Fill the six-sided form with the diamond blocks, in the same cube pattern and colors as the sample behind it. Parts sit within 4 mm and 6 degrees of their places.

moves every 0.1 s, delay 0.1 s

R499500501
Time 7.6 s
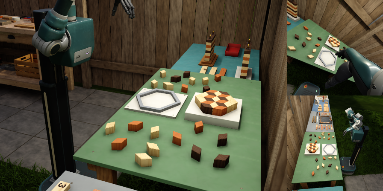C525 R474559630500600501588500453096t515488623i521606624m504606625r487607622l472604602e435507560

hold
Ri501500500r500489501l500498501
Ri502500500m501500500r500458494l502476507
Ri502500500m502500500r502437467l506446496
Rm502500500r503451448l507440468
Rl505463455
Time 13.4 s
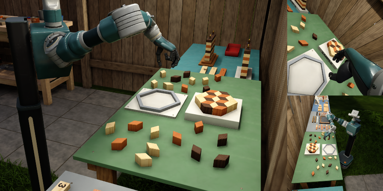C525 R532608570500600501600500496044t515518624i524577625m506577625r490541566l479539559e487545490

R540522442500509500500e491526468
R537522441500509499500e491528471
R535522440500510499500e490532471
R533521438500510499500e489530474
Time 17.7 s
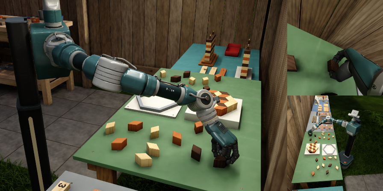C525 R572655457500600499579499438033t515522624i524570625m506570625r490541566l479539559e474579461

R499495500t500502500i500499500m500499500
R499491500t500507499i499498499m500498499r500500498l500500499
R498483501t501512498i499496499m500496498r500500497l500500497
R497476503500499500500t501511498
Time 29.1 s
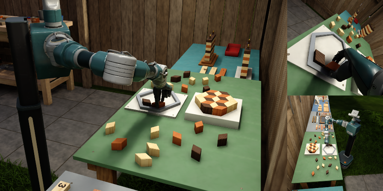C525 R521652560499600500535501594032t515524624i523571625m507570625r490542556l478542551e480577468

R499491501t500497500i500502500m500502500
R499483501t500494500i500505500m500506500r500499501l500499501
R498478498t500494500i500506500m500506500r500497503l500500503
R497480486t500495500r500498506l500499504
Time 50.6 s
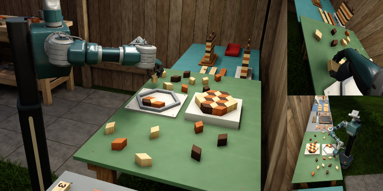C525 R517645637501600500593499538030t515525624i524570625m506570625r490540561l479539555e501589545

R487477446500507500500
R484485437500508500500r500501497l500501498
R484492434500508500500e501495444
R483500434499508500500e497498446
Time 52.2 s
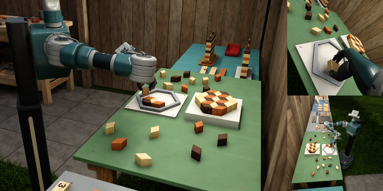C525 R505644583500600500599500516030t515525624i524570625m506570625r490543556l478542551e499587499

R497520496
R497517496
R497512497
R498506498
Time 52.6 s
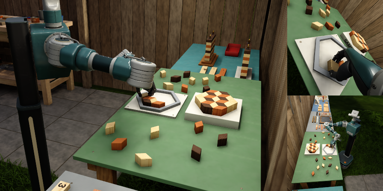C525 R504651582499600500599501516030t516525624i524570625m507570625r490543556l478542551e498592498

R499503499
hold
hold
R499500499500500500500t501508498i499496499m499496499
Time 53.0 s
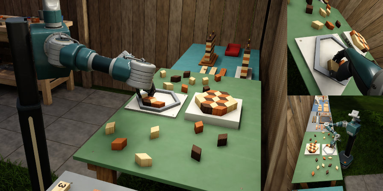C525 R504653582499600500599501516030t516525624i524570625m507570625r490543556l478542551e498593497

R499501499t500503500i500499500m500499500
Rt500499500i500501500m500501500
Ri500502500m500501500
R499496500t500498500i500502500m500502500
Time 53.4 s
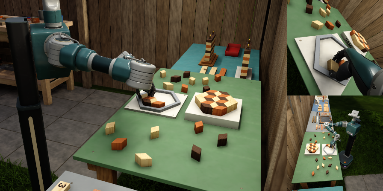C525 R504653581499600501599501516033t516523624i524571625m507571625r490543556l478542551e497593497

R499491500t500498500i500502500m500502500e500493499
R498483500t500494500i500505500m500506500r500499501l500499501e501487497
R500479499t499493500i500506500m500507500r500499502
R509481490500502500500m500505500r500498506l501498505
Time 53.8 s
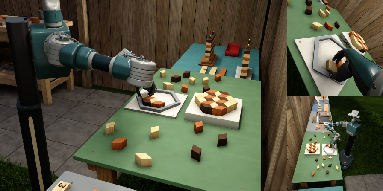C525 R504649581499600501599501516041t516519624i524575625m507576625r490542556l478541551e498590496

R520487477500504500500r500499504l501499503
R531491464500505500500i499501500r500499507l501499505
R538492456500506499500t500499500l500499504
R542492452500507499500r500499503l500499504e474492458
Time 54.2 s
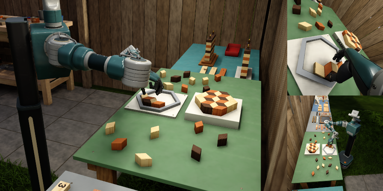C525 R513643570499600500599501511049t515515624i524579625m507579625r490541563l479540556e494586487

R544493450500508499500r500500502e474490463
R545495450500508500500r500500501
R544499450500507500500
R544501449499507499500
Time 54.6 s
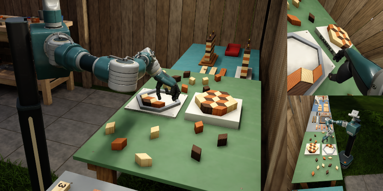C525 R532641549499600501600501500049t515515624i523579625m507579625r490540566l478539559e483583471

R544502449499507499500
R544503450500508499500
R544505450500508499500e492499492
R544506450500507499500e496497496
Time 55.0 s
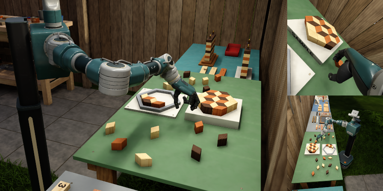C525 R550643528500600500599500490049t515515624i523579625m507579625r490540566l478539559e476584464

R545505450500507499500
R544506450499508499500
R543507451499508499500
R538507457500506499500
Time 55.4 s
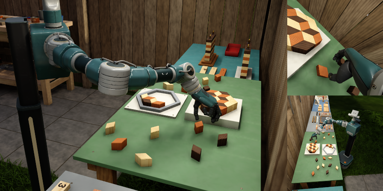C525 R568645507500600500598500479049t515515624i523579625m507579625r490540566l478539559e476583464

R531507465500505499500
R522505475500504499500
R514504484499503499500
R507502492
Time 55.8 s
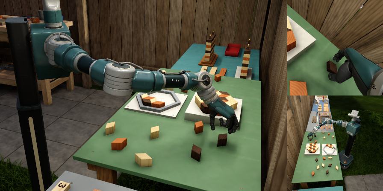C525 R580648493500600500596500473049t515515624i523579625m507579625r490540566l478539559e480585467

hold
hold
hold
hold
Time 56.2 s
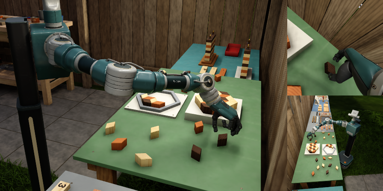C525 R582649492501600499596499472049t515515624i523579625m507579625r490540566l478539559e481586468

R498508501t500503500i500497500m500498500
R498515501t500508500i500492500m500492500
R498517501t500504500i500495500m500494500
R499512501t500505500i500498500m500498500r500500499l501500499
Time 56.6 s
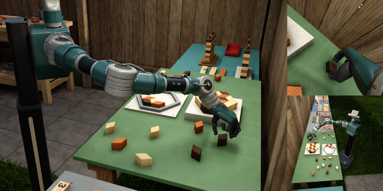C525 R582653492501600499596499472039t515520624i523573625m507574625r490540566l478539559e481587469

Rt500501500i500498500m500499500r500499500l501500500
R498501500t500503500i500495500m500495500r500500501
Rt500504500m500495500r500500501
Rt500504500i500497500m500496500
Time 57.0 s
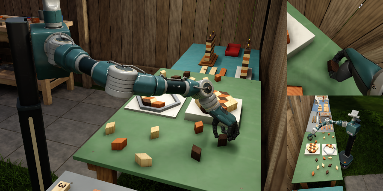C525 R582655492501600499596499472033t515522624i523570625m507570625r490540566l479539559e481588469

R499496501t500502500i500499500m499500500
R499491501t500506499i500497499m500498499r500500498l500500499e501495501
R499483501t501511497i500495498m500496498r500500497l500500497
R497476502500499500500m500495498r500500497
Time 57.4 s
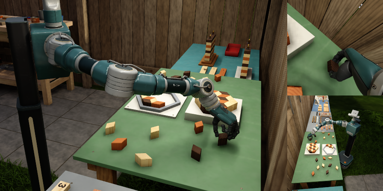C525 R582653492501600499596499472031t515523624i524569625m506569625r490540565l479539559e481587469

R491471510500495500500t501511498i499494499m500494499r500500497l501500497
R484471520500491500500r500500497
R473477537500484500500i499493499r500500497l501501498
R463485549500479500500r500500497l500500498
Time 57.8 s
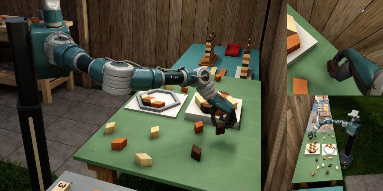C525 R578643497501600499598499480030t515524624i524569625m507569625r490540561l479539555e479584466

R458489557500475500500
R457490557500474501500t501512497i499495499r500501497l500500498e493496493
R458491558501474501500e498495497
R458492558501475501500
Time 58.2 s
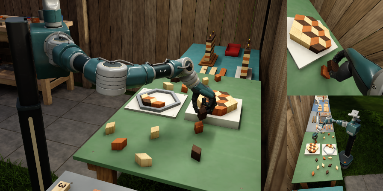C525 R562638519501600499599499515030t515524624i523568625m507569625r490540558l479539553e474583462

R457495558500475500500t501511498i500494499m499495498r499501499l500501499
R457496558500474500500
R457497558500474500500
R457497558501474501500r500501499l500501499e514499513
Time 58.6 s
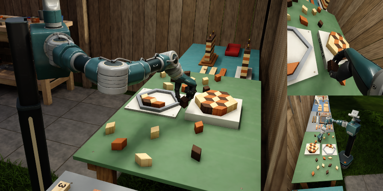C525 R546636543501600500588499548030t515523624i524568625m506568625r490541557l479540552e475582463

R457500557501474501500e516498516
R458502557500475500500e519498520
R458505557500475500500
R459506555500475500500
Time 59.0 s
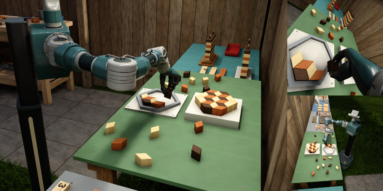C525 R529637566501600500565500576030t515523624i524568625m506568625r490542556l478541551e482582470

R463507548501478501500
R470508539501483500500
R479509527500488500500
R486508517500492500500
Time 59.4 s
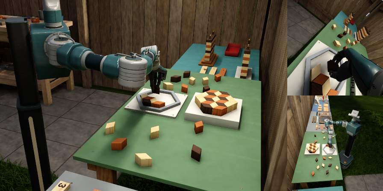C525 R516640585501600500541499591030t515523624i524568625m506568625r490542556l478541551e490584481

R493504508
R497502503
hold
hold
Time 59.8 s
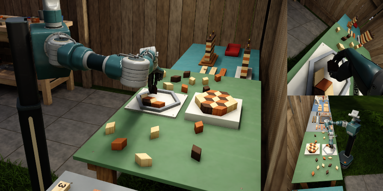C525 R513642588500600500536499593030t515523624i524568625m506568625r490542556l478541551e492585484

R498507500
R498514500499500499500
R498520500e500506500
R499519501e501505503
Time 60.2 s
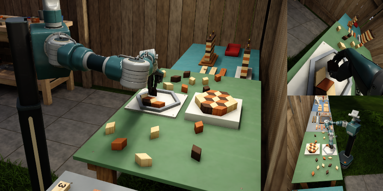C525 R513646588501600500536500593030t515523624i524568625m506568625r490542556l478541551e492586484

R498516501
R498511501
R498506500
hold
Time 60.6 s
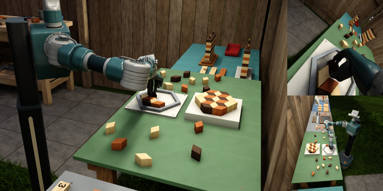C525 R513652588501600500536500593030t515523624i524568625m506568625r490542556l478541551e493588485

hold
R499499501
Rt501509498i499495499m500496499r500501500
R499500501t500503500i500498500m500499500
Rt500499500i500501500m500501500r500499500
R499500501499500500500t500499500i500501500m500501500r500499500
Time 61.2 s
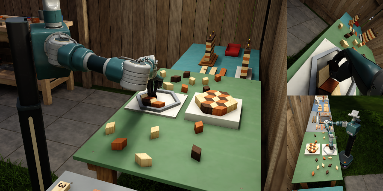C525 R513652588501600500536500593031t515523624i524569626m506569625r490543556l478541551e493589485

R499499501497500501500t500498500i500502500m500502500
R499497502492500503500t500498500i500503500m500503500
R500495503487500505500t500495500i500507500m500506500r500500501l500499501
R500494503485500506500t500497500r500498503l501498503
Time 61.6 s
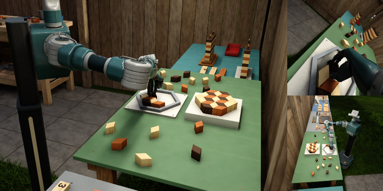C525 R513652588499600495536505593036t515521625i524571626m506571626r490542556l478541551e494588487

R499495500486500506500t500498500i500503500r500499506l501499505
R496497493
R494498487497500501500r500500503l500500502
R493499485r500500502l500500502
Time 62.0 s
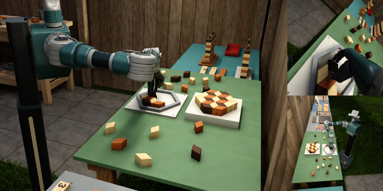C525 R513650587491597478535524591044t515518625i524576626m506576626r490540562l479540555e498584495

R494499488r500500502
R495500495r500500502l500500502
Rr500500502l500500502
R499500504r500500502
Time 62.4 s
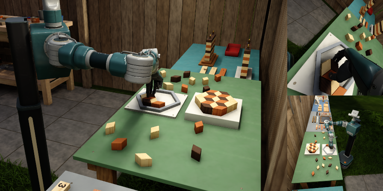C525 R511650582492597478535524590045t515517625i524577626m506577626r490540564l478540557e496584490

R501498506
R501488506
R501480504l501499501e502488502
R499483502e500489500
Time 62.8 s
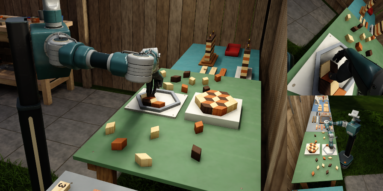C525 R511649584491597477535524590044t515517625i524576626m506576626r490540566l478540559e496584492

Re500496500
hold
hold
R503498508502498499500t500498500i500502500m500502500
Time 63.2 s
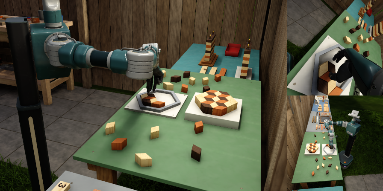C525 R511644584492597477535524590044t515517625i524576626m506576626r490540566l479539560e496581492

R508497517504496498500
R514496529507494498500t500498500m500502500
R518495537509493497500i500501500
R524495547510491497500
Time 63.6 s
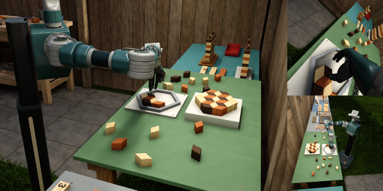C525 R515644590494598482531519593048t515516625i524578626m506578626r490540566l479539560e498582496

R527496554510489497500
R530500558510488498500e510512547
R529504558508488498500
R525511550505490499500
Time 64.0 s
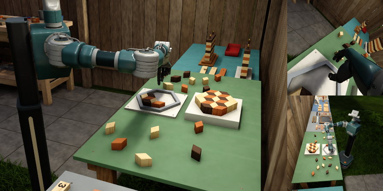C525 R526642611499600495517505598048t515515625i524578626m506579626r490540566l479539560e502586511

R520515541503492499500
R514514529502494499500
R509509519501496499500
R504505510
